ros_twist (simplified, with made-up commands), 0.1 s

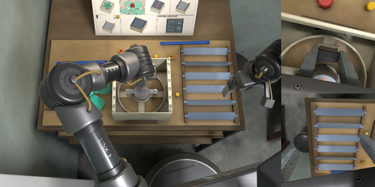R 355 -126 256, 0 0 -100, 0 100 0, 110. L 547 147 56, 24 -10 -97, -25 -97 3, 35. Base. Camera 168 260 1045, 30 -9 -95, -25 -97 1

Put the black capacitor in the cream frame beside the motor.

right_twist: {linear: {x: 0.000, y: 0.000, z: 0.000}, angular: {x: 0.00, y: 0.00, z: 0.00}}
right_gripper: {position: 0.110}
left_twist: {linear: {x: 0.005, y: -0.004, z: -0.021}, angular: {x: 0.10, y: 0.07, z: 0.00}}
left_gripper: {position: 0.000}
cmd_vel: {linear: {x: 0.000, y: 0.000}, angular: {z: 0.00}}
